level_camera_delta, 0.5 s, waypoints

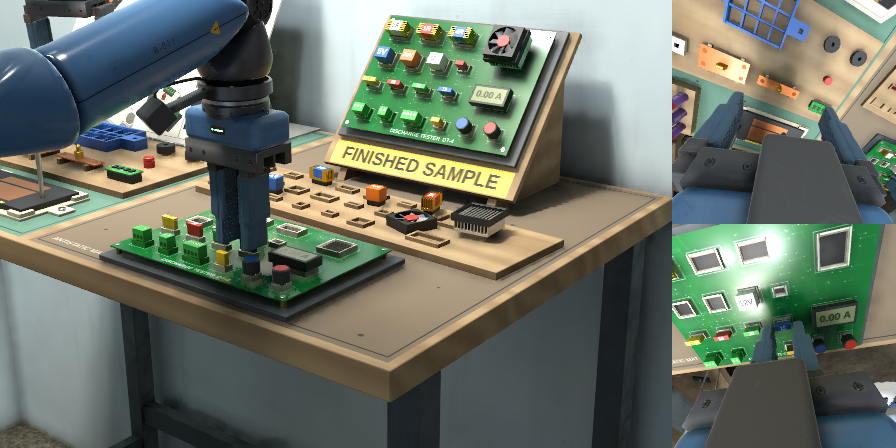R -98 350 986, 0 100 0, 77 0 -63, 23. L -337 260 1371, 5 100 7, 90 -2 -44, 94. Base. Camera 1217, -1 33 94, 100 2 0

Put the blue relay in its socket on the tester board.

R505487556500540500500 L500500500 B500500500
